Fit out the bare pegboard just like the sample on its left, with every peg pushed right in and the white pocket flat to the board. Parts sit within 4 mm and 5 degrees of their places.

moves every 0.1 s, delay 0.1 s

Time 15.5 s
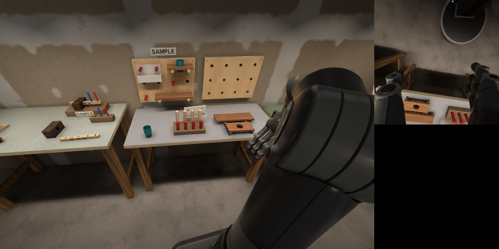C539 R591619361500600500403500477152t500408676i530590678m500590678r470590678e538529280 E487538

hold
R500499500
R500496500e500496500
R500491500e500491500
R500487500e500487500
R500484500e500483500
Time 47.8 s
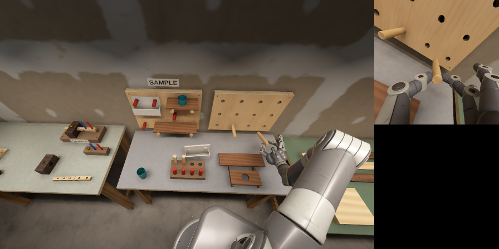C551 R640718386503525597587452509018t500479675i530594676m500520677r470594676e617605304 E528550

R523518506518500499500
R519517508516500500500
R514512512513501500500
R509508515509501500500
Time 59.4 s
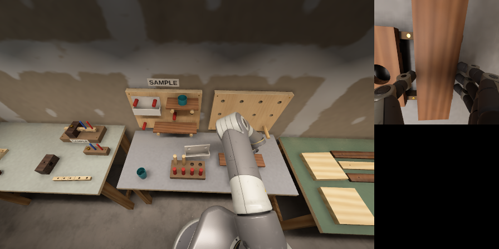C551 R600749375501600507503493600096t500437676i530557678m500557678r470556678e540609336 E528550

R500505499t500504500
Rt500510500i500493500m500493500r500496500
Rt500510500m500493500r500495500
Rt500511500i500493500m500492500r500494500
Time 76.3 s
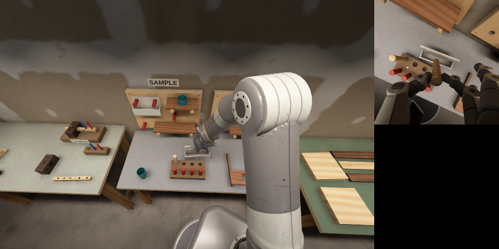C551 R527694372493591542593491535018t500478675i530595676m500519677r470595676e538544298 E528550

R549483507518505504500e529493492
R550483507518505504500e527496495
R549484507518504504500
R548484507518504504500
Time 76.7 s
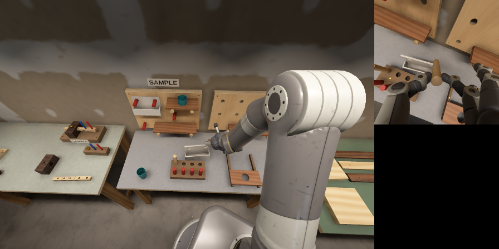C551 R549686376492575565596489525018t500478675i530595676m500519677r470595676e552542295 E528550

R549484508518505504500
R549484508518505504500
R549484508518505504500e532512506
R549484508518505504500
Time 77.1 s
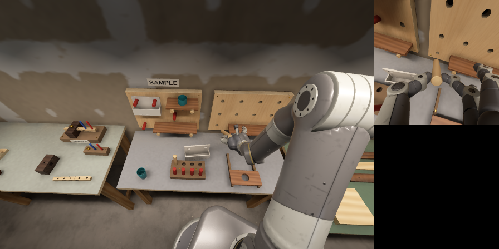C551 R571678380493555583598490515018t500478675i530595676m500519677r470595676e566545297 E528550

R549484509518505503500
R550485508518505504500
R550485509519505504500
R549485509519505504500
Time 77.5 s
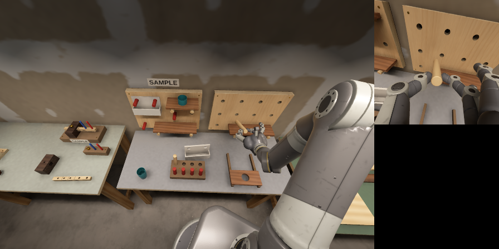C551 R590672383497534594600492506018t500478675i530595676m500519677r470595676e584553298 E528550

R548485509518505504500e540526501
R546485511517505503500e535526500
R541487513516504503500e532526499
R530491515512503503500
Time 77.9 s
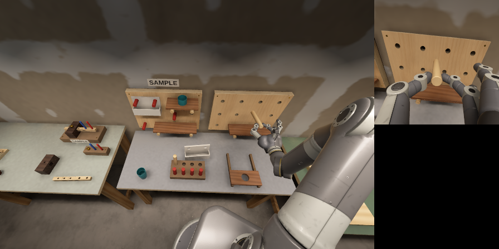C551 R613664388503506600600498497018t500478675i530595676m500519677r470595676e599564298 E528550

R520494517508502502500
R509496516
R502499512501501500500
hold
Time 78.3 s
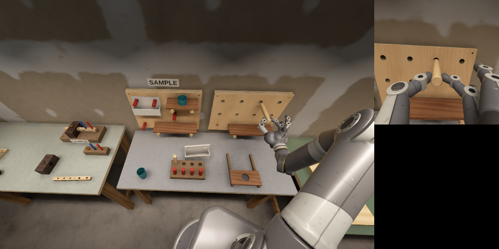C551 R618662394504499600600500496018t500478675i530595676m500519677r470595676e603569299 E528550

R499500501
hold
hold
hold
hold
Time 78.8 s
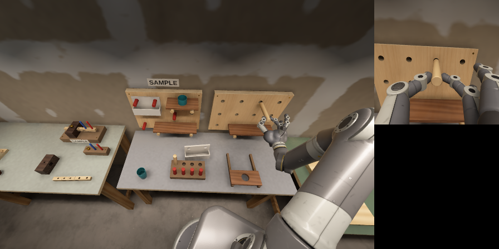C551 R618662395505499600600500495018t500478675i530595676m500519677r470595676e603569299 E528550

hold
R500499501
R500499503
R500500505
R500500505
R500500505
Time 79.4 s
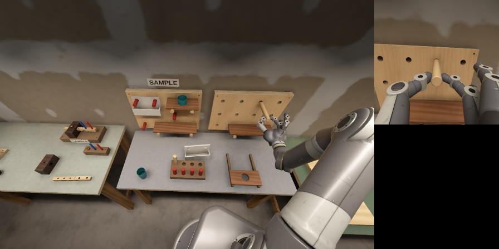C551 R618662397505499600600500495018t500478675i530595676m500519677r470595676e602569300 E528550

R501500505
R501500505
R500499505
R500499505
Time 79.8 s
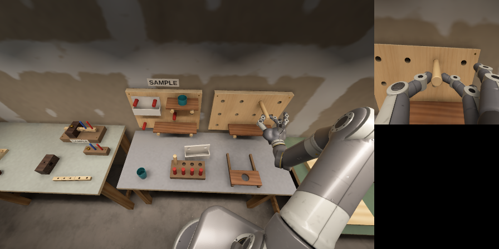C551 R618662399505499600600500495018t500478675i530595676m500519677r470595676e602569301 E528550

R500500505
R500500505
R500500505
R500499503
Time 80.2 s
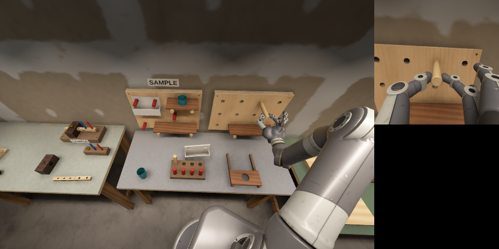C551 R619662402505499600600500495018t500478675i530595676m500519677r470595676e601570301 E528550

hold
R500500500
hold
hold
R500500503t500515494m500476490
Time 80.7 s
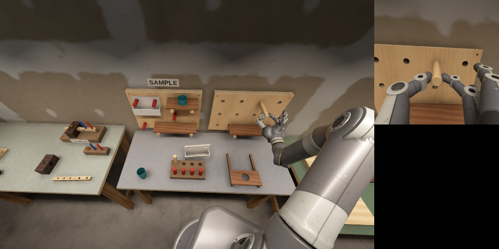C551 R619662402505499600600500495018t500478675i530595676m500519677r470595676e601570302 E528550

R500500505t500499500m500499500
R500500507t500499500m500501500
R500500507t500498500m500502500e496502505
R500500505t500497500m500503500
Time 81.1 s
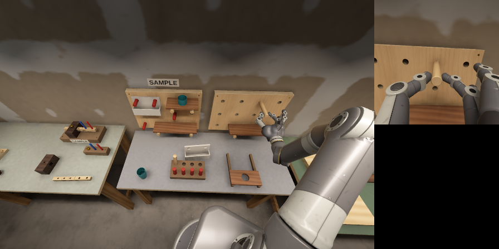C551 R619662405505499600600500495023t500476675i530595676m500522678r470595676e600571303 E528550

R500500503t500492500i500508496m500508500r500509496
R500499502t500491500i500517491m500509500r500517491
R500499500i500517490r500518489
R500500488i500516489m500503500r500515490
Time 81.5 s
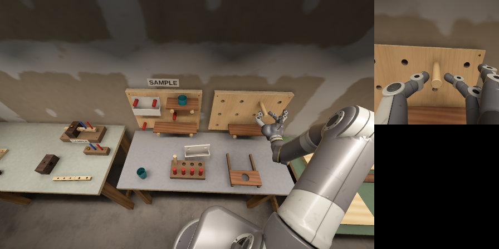C551 R619662405505499600600500495040t500467675i530611667m500531678r470612667e600571303 E528550

R498500476i500514490r500513490
R490499473r500510492
R482499480t500500501i500506495
R482500496r500503497e495498502
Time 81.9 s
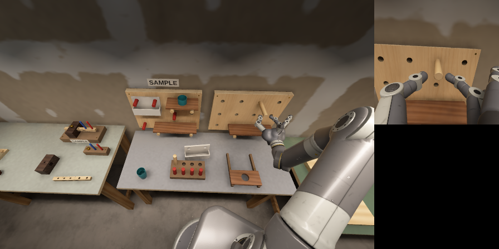C551 R613662396505499600600500495042t500466676i530623659m500531678r470623658e601568300 E528550

R487500509r500502498e493501507
R494500515i500504497e494503507
R498500516e496504507
R499500517i500503498e496504507
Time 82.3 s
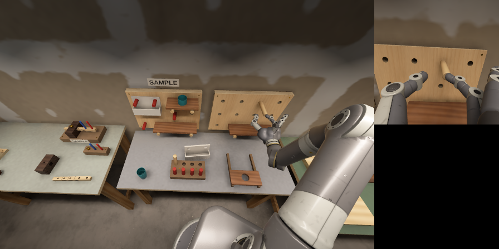C551 R611662401506498600600500494039t500467676i530624657m500529676r470624657e599569303 E528550

R498500519e495504507
R497500522m500504503e495504507
R495500525m500506505e495504507
R493500524500497500500m500508507e495504507
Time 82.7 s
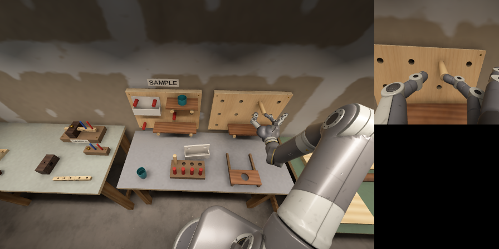C551 R612661405508498600600500492035t500467676i530624658m500525672r470625657e598570306 E528550

R492500523m500510509
Rm500512510
Rm500513511
R493500523m500514511
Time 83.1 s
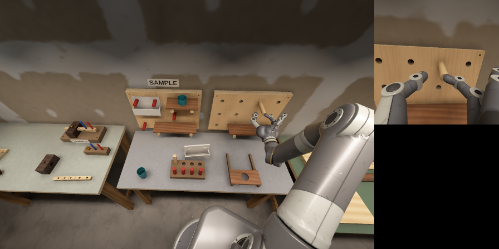C551 R612662404509499600600499491037t500467676i530624658m500527673r470625657e598570306 E528550

R494500519m500515511
R494501513
R494501502499495500500m500514509
R492502491498495500500m500511506
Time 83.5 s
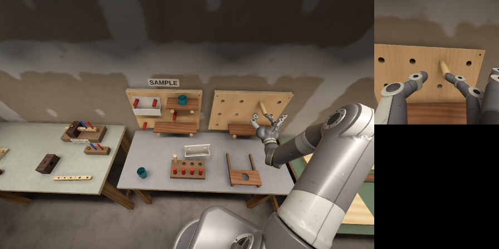C551 R610662400508499600600499492045t500467676i530624658m500535681r470625657e598568303 E528550

R483506483494494499500e493488495
R474509478491495498500m500497498e483482498
R463510480487495497500m500492495
R455513486484495497500m500491495
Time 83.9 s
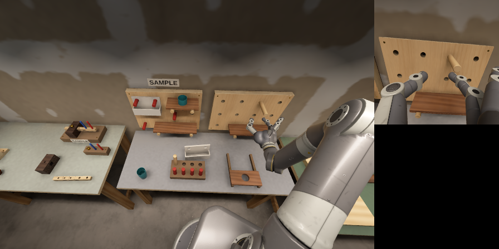C551 R599665392502512599600496499047t500467676i530624658m500536682r470625657e592561302 E528550

R451515490483495497500
R450515490483495496500m500498498
R450515490483495496500
R449515491482495496500e457480496
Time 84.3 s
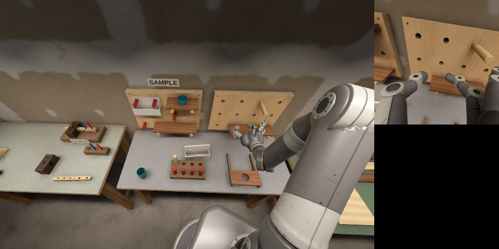C551 R574674386496540592599491509041t500467676i530624658m500531678r470625657e576551301 E528550

R449515491482495496500e457481495
R449515490483496496500e461484493
R451515491483496496500e464487492
R451515491482495497500e465489492
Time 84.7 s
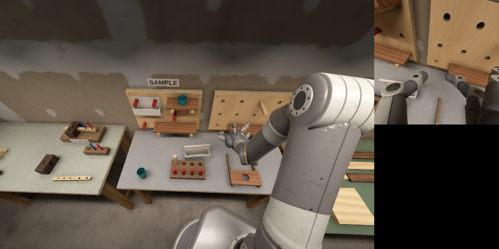C551 R554680383493559580598488517041t500467676i530624658m500531678r470625657e558545299 E528550

R450515491482495497500
R450515491482496496500
R451515491483496496500
R450515491483495496500
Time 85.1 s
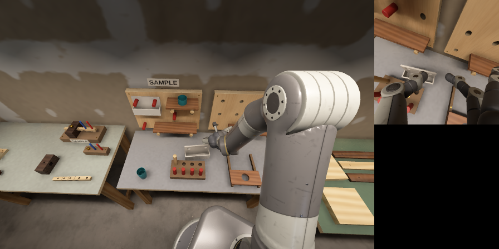C551 R532688378492579561596489527041t500467676i530624658m500531678r470625657e543543297 E528550

R450516491482495496500
R450516491483496496500
R450517491483496496500
R450516491483496496500
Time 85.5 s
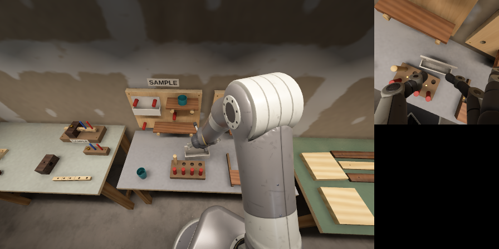C551 R507696373494593535592492537041t500467676i530624658m500531678r470625657e524547298 E528550

R451516491483495496500
R451517491483495496500e470524512
R454518492484496496500e474527515
R458519493485497497500e476529516
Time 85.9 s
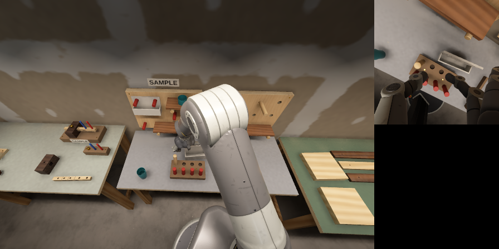C551 R485704369499599511589496545041t500467676i530624658m500531678r470625657e508557302 E528550

R467520494488497498500
R477520495492498499500
R490516497496499500500
R498510499
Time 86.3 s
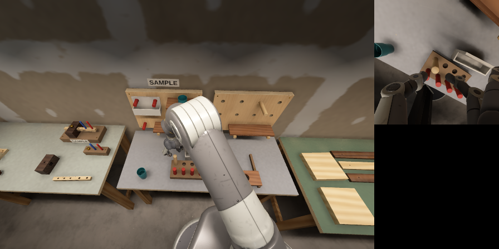C551 R477712367501600500588499547041t500467676i530624658m500531678r470625657e502568307 E528550

R500504500
hold
hold
R501500500
hold
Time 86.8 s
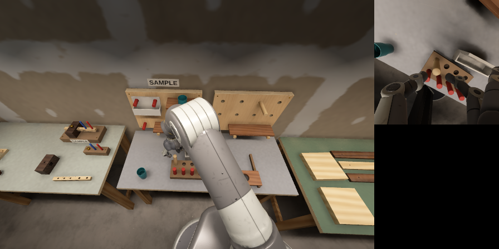C551 R477713367500600500588500547041t500467676i530624658m500531678r470625657e502568308 E528550

hold
hold
R500505500t500506500m500495500
R501512500
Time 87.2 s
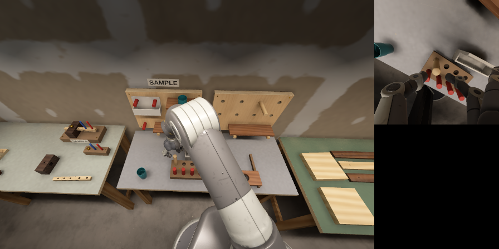C551 R477715367500600500588500547037t500469676i530624658m500529678r470625657e502569308 E528550

R501520500t500506500
R500523500t500506500m500495500
R500520499t500506500
R501514499t500506500m500495500
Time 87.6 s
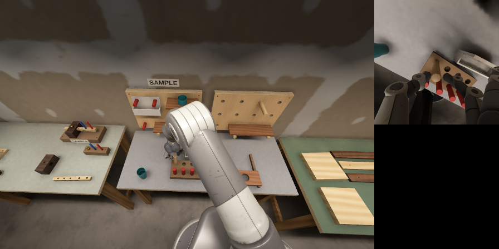C551 R477724367500600500588500547025t500476676i530624658m500524678r470625657e500575311 E528550

R501507500t500506500m500495500
Rt500501500m500499500
Rt500511496i500499501m500483494r500497503
Rt500522490i500496504m500467484r500493506
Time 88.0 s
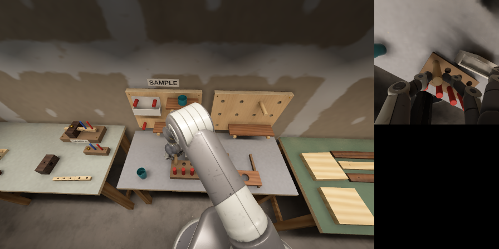C551 R477725367500600500588500547020t500479676i530623658m500521678r470623658e500576312 E528550

Rt500530485i500492507m500456475r500493506
Ri500491507r500492506
Rt500529485i500492506m500456475r500492506
Ri500492506r500492506
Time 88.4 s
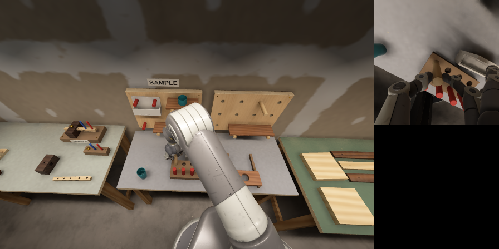C551 R477725367500600500588500547018t500480675i530613666m500521677r470613666e500576312 E528550

R500499500t500529486i500492505r500492505
R500494500r500492505
R500487500r500492505
R500477500i500495503r500492505
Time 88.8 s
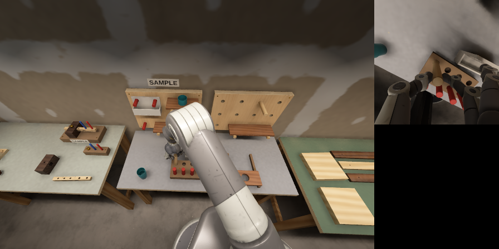C551 R477721367500600500588500547018t500480675i530606671m500521677r470604672e500574311 E528550

R502469500i500493504r500494503
R508466500502501500500
R517468501504501501500
R529474502507502502500i500498501r500497501
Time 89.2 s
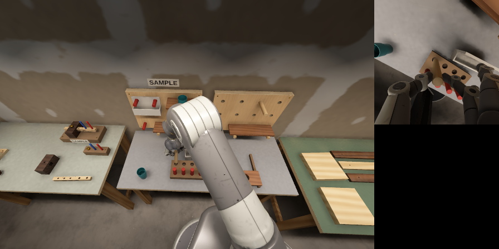C551 R481708367499600504588499547018t500480675i530599675m500521677r470599675e505563305 E528550

R540480504510503502500
R546484504511503502500r500497501
R549486504512503503500
R550487505513504503500
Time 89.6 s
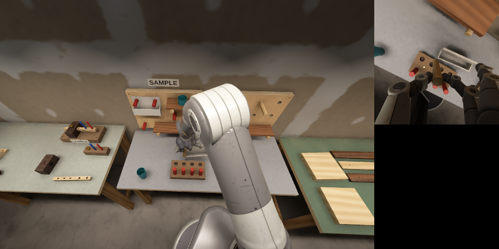C551 R503700370495597524591494541018t500480675i530599675m500521677r470595676e517551300 E528550

R551487505513504503500
R550487504513503502500
R549488504512503502500
R548488505512504503500e544491496
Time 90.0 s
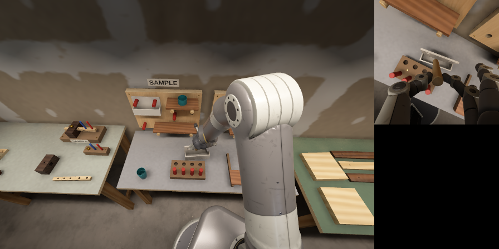C551 R525694372494590542593490535018t500480675i530599675m500521677r470595676e535544298 E528550

R548488505513504503500e542493495
R548488504513503503500e543496494
R549488504513503503500e544498494
R550488505513504503500e543500494
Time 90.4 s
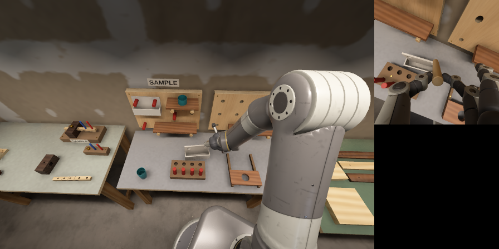C551 R544689375492581558595489529018t500480675i530599675m500521677r470595676e554542296 E528550

R551488505513504503500e541502494
R550488505513503503500e539504494
R550488505513503503500e538507494
R551488505514504504500e537509494
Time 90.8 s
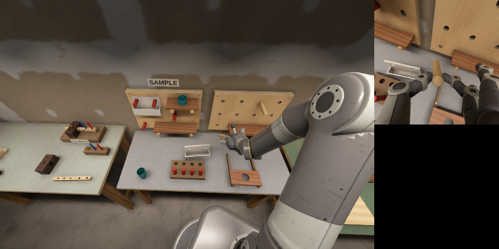C551 R567683377492568573597488521018t500480675i530599675m500521677r470595676e571543292 E528550

R550488505514504504500
R550489505513504503500
R550489505513504503500
R550488505514503503500
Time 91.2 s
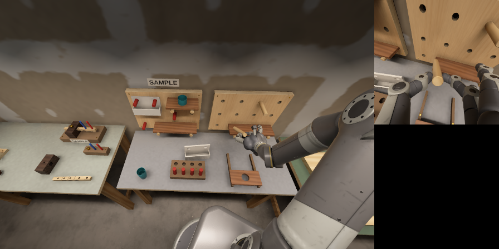C551 R589677380494551586599490513018t500480675i530599675m500521677r470595676e587548289 E528550

R550488505514503503500
R551489506514504503500e532519494
R550489506514504503500
R549488506513504503500
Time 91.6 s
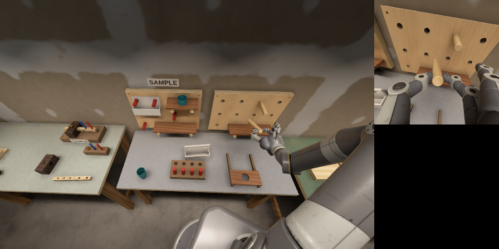C551 R612671383496532595600493506018t500480675i530599675m500521677r470595676e602556286 E528550

R550488505513504503500
R550488505514504502500
R549489506514504502500
R547489508513504503500e525526493
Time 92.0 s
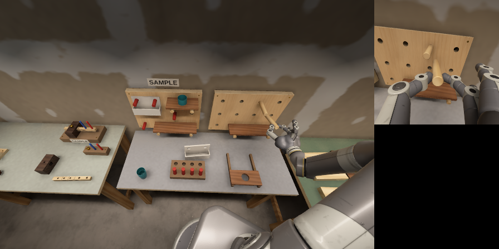C551 R637665386502511599600497499018t500480675i530599675m500521677r470595676e616567281 E528550

R542490510512503503500e521525496
R531493513509503502500
R521496516506502501500
R510497515
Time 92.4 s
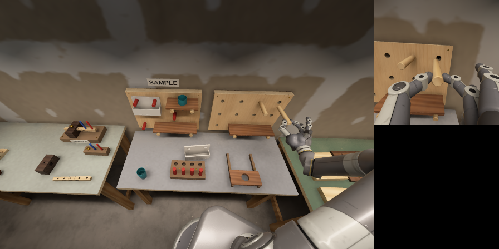C551 R649662392504499600600500496018t500480675i530599675m500521677r470595676e623576280 E528550

R503499511501501500500
R500499506
hold
hold
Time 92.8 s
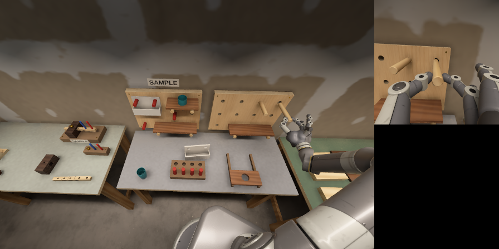C551 R650662395505498600600500495018t500480675i530599675m500521677r470595676e623578282 E528550

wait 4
R500500501
R500500503
R500500505
R500499506
